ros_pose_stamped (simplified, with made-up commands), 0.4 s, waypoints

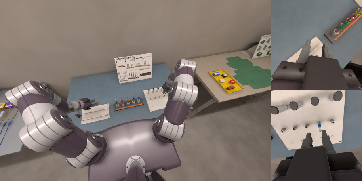R 417 -423 103, -1 1 -100, 0 -100 -1, 30. L 421 247 179, 43 -52 -74, -76 -65 1, 34. Base. Camera 11 -17 890, 53 -12 -84, -23 -97 0
right_pose: {position: {x: 0.4170, y: -0.4232, z: 0.1035}, orientation: {x: -1.000, y: -0.002, z: 0.003, w: 0.004}}
right_gripper: {position: 0.0297}
left_pose: {position: {x: 0.4211, y: 0.2474, z: 0.1792}, orientation: {x: 0.847, y: -0.390, z: 0.326, w: 0.155}}
left_gripper: {position: 0.0342}
base: {forward: 0.0000, left: 0.0000, turn_left: 0.000}

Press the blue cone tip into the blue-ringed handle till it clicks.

right_pose: {position: {x: 0.4175, y: -0.4347, z: 0.0947}, orientation: {x: -1.000, y: -0.002, z: 0.001, w: -0.001}}
left_pose: {position: {x: 0.4211, y: 0.2477, z: 0.1791}, orientation: {x: 0.847, y: -0.390, z: 0.326, w: 0.156}}
base: {forward: 0.0001, left: -0.0001, turn_left: 0.000}
